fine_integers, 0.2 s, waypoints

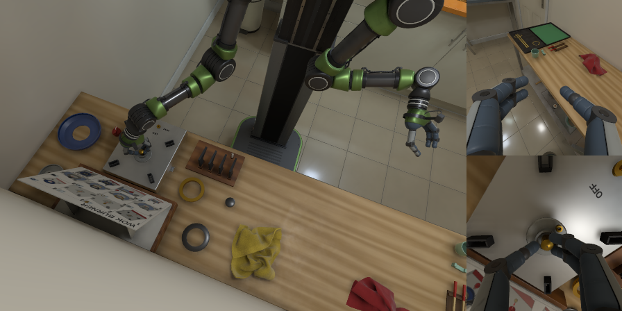R 521 -510 90, 1 0 -100, -72 70 0, 16, tips 0 -17 144, 12 16 146, -12 17 146. L 240 517 309, 53 63 -57, 76 -65 0, 50, tips 0 34 145, 12 -33 147, -12 -33 147. Base. Camera 864 -29 1190, -38 -9 -92, -32 95 4
52124,-50974,9013,-12200,28868,33,1594,0,-1651,14421,1152,1594,14582,-1151,1713,14568,24016,51726,30949,-22549,-10429,-11721,4958,0,3381,14523,1151,-3288,14669,-1151,-3288,14669,0,0,0

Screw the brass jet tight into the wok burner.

52043,-50908,8819,-12176,28875,39,1601,0,-1451,14521,1151,1793,14664,-1151,1913,14667,24020,51687,30970,-22549,-10431,-11722,4974,0,3366,14530,1152,-3253,14615,-1151,-3253,14615,-1,10,1
